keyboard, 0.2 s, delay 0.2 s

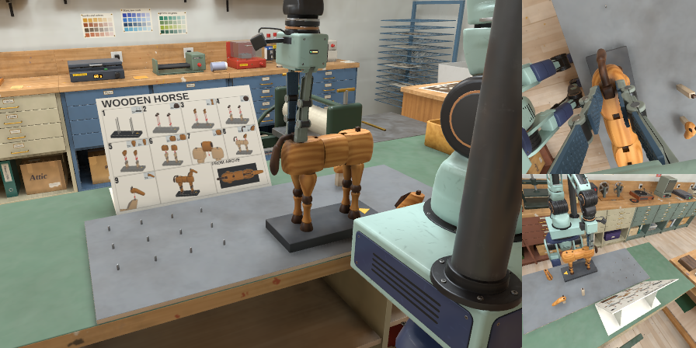R 67 231 826, -4 100 -2, -41 0 91, 24. Base. Camera 479, -1 37 93, 100 2 0

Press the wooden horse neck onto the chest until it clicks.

> r11 e1 z5
